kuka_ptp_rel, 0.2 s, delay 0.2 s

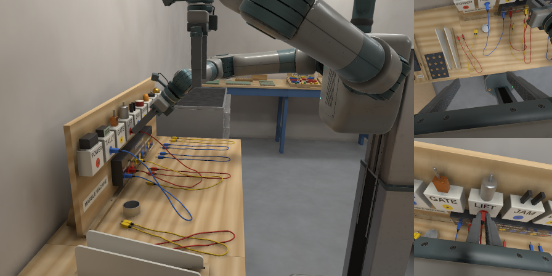R joints 83 20 -90 94 38 -77 80, 793 -36 225, 71 0 -70, 1 -100 0, 12. L joints 116 44 -88 107 -66 103 -114, 531 229 456, 0 0 -100, 0 -100 0, 128. Torso joints 785. Base. Camera 439 1114 583, 8 -95 -31, -100 -8 1

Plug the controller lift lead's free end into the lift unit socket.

R: PTP_REL {A1 -0.01, A2 0.01, A3 0.02, A4 -0.07, A5 0.08, A6 0.11, A7 -0.14}
R: GRIP(22.9)
L: PTP_REL {A1 -0.02, A2 0.01, A3 -0.01, A4 -0.04, A5 -0.02, A6 0.00, A7 -0.05}
